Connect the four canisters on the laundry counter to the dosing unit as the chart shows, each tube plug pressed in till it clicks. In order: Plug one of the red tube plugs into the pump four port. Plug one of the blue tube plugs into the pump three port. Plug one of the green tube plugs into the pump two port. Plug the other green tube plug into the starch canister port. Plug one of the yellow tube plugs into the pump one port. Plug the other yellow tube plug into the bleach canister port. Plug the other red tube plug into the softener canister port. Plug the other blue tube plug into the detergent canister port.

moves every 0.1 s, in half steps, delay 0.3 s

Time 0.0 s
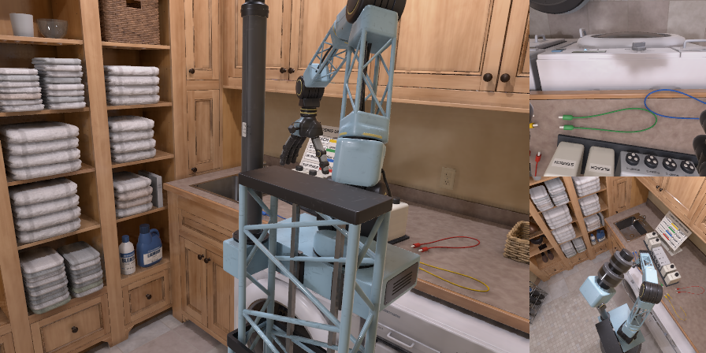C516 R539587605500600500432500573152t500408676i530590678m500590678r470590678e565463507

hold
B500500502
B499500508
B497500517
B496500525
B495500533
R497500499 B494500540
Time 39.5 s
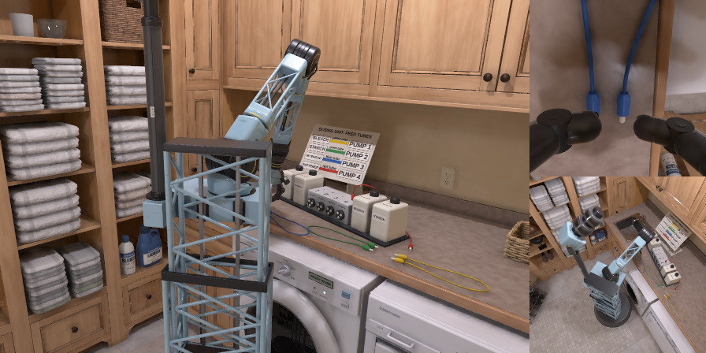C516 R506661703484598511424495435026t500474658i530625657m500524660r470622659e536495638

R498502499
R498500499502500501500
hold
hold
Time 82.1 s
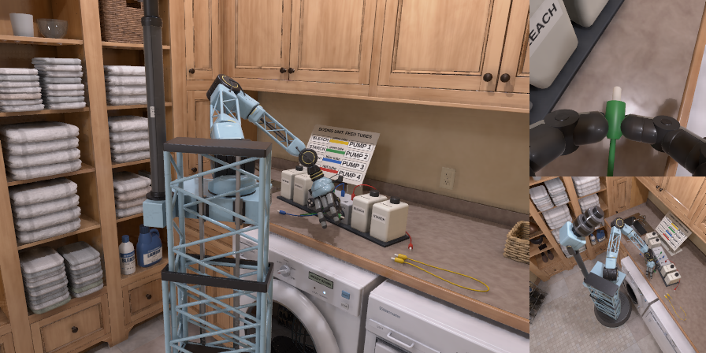C516 R582652646545586476454498411009t500480657i530594677m500513660r470595676e460523679

R535446446516498524500t500516491
R541442443517498526500
R546442446516496528500
R549444450516496531500
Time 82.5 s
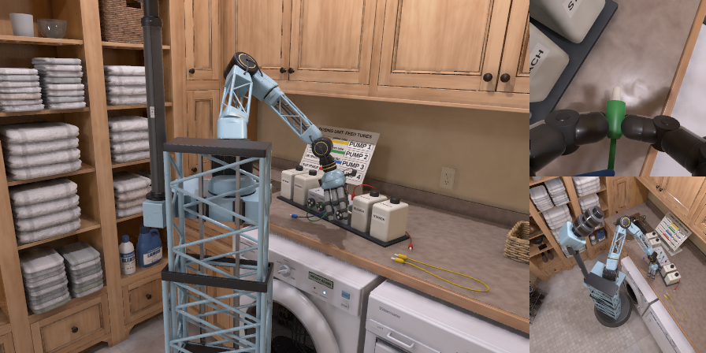C516 R588641636532594487457502410009t500480658i530595676m500513660r470595676e480501666

R551450463517498534500
R553456474517498534500
R556460485516496535500
R562460505516496535500
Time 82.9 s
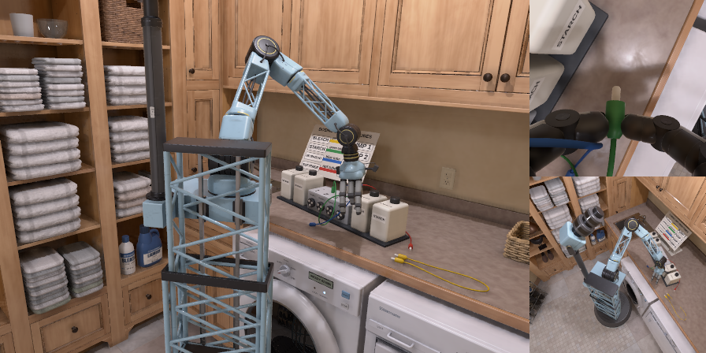C516 R597629626511599499459504409009t500480658i530595677m500513660r470595676e501490653

R574460521515498537500e610538480
R580462537513498536500e613550484
R584464551514498534500e613558479
R581470556514500532500
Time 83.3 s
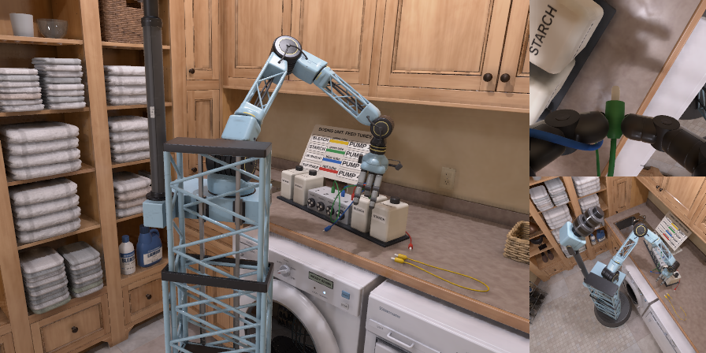C516 R610620626486598510461504408009t500480658i530595677m500513661r470595676e523494646

R580478558515500530500
R575486557513500529500
R570500554512500526500
R556514546512502523500
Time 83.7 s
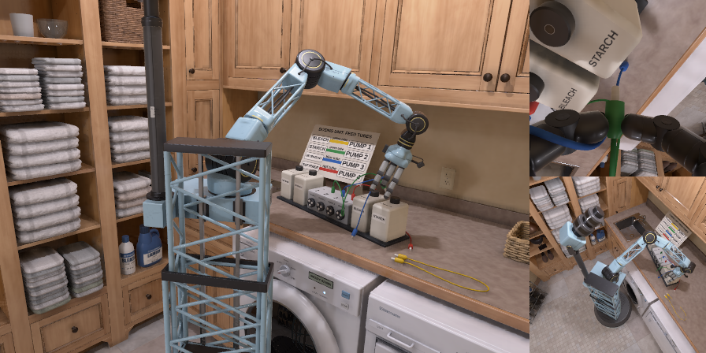C516 R627613638463591517462502407009t500480658i530595677m500513661r470595676e546507641

R535528531510502518500
R518532516507502511500
R508520507
R501508503503504502500
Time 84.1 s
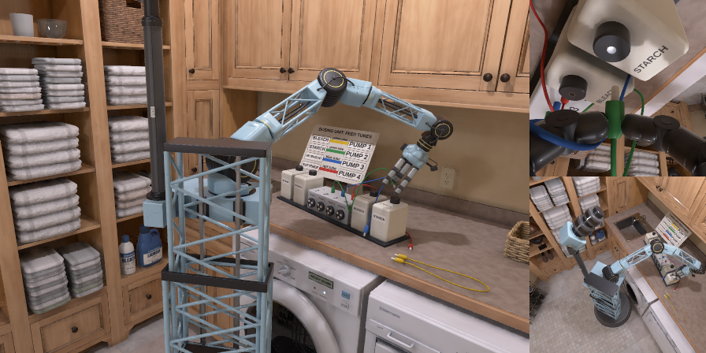C516 R638615647448583522464501407009t500480658i530595677m500513661r470595676e564523635

hold
hold
Rt500517490m500473482
hold
